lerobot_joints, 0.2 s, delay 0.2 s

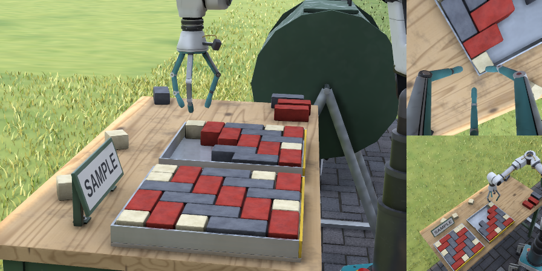R joints 105 41 -113 107 97 -72 52, 579 -166 87, -2 3 -100, 98 18 -1, 65, tips 0 -40 200, 34 19 200, -34 19 200. Torso joints 341. Base. Camera 905 1600 518, -19 -94 -28, -98 19 2
{"j1.pos": 105.0, "j2.pos": 40.7, "j3.pos": -113.3, "j4.pos": 106.6, "j5.pos": 96.6, "j6.pos": -72.0, "j7.pos": 52.2, "grip.pos": 37, "thumb_x.pos": 0.0, "thumb_y.pos": -39.6, "thumb_z.pos": 199.5, "index_x.pos": 33.8, "index_y.pos": 19.3, "index_z.pos": 199.9, "middle_x.pos": -33.9, "middle_y.pos": 19.2, "middle_z.pos": 199.8, "t1.pos": 340.9, "forward.pos": 0.0, "left.pos": 0.0, "turn_left.pos": 0.0}

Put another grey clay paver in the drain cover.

{"j1.pos": 105.9, "j2.pos": 51.2, "j3.pos": -115.4, "j4.pos": 104.2, "j5.pos": 95.7, "j6.pos": -73.1, "j7.pos": 50.6, "grip.pos": 38, "thumb_x.pos": 0.0, "thumb_y.pos": -39.5, "thumb_z.pos": 199.6, "index_x.pos": 34.2, "index_y.pos": 19.4, "index_z.pos": 199.9, "middle_x.pos": -34.2, "middle_y.pos": 19.3, "middle_z.pos": 199.8, "t1.pos": 342.3, "forward.pos": 0.1, "left.pos": 0.0, "turn_left.pos": 0.0}
